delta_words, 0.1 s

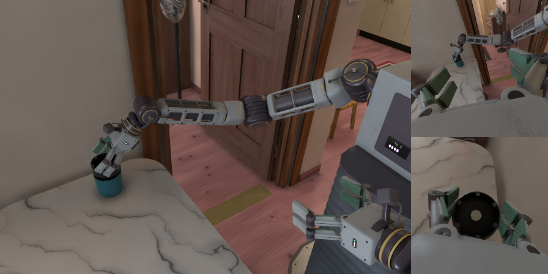R -331 721 827, -67 71 -23, -33 0 94, 87. L 223 489 453, -47 23 85, 87 -3 49, 112. Camera 850, 0 60 80, 100 -1 0

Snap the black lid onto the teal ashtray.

R left 2 down 9 near 1 close 10 L right 0 tipaway 0
